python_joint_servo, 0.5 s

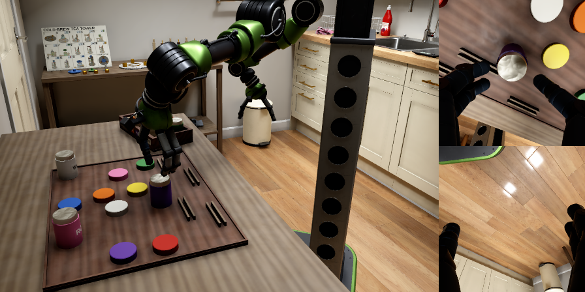R joints 3 -9 66 -9 -97 3, 246 -268 771, -2 -16 -99, 100 -1 -2, 126, tips 0 -75 146, 12 74 147, -12 74 147. L joints 75 5 81 38 -93 80, 247 591 932, -2 1 -100, 91 -41 -2, 53, tips 0 35 145, 12 -34 147, -12 -34 146. Torso joints 845. Base. Camera -155 1281 1308, 32 -86 -39, -94 -35 0
right.servo_j([0.056, -0.162, 1.146, -0.150, -1.699, 0.050])
right.gripper.move(0.126)
right.move_thumb(0.000, -0.075, 0.146)
right.move_index(0.012, 0.074, 0.147)
right.move_middle(-0.012, 0.074, 0.147)
left.servo_j([1.312, 0.089, 1.417, 0.671, -1.620, 1.401])
left.gripper.move(0.053)
left.move_thumb(0.000, 0.035, 0.145)
left.move_index(0.012, -0.034, 0.147)
left.move_middle(-0.012, -0.034, 0.146)
torso.move(0.845)
base.move(0.000, 0.000, 0.000)

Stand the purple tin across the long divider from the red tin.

left.servo_j([1.305, 0.100, 1.339, 0.669, -1.569, 1.359])
left.move_thumb(0.000, 0.036, 0.145)
left.move_index(0.012, -0.035, 0.147)
left.move_middle(-0.012, -0.035, 0.146)
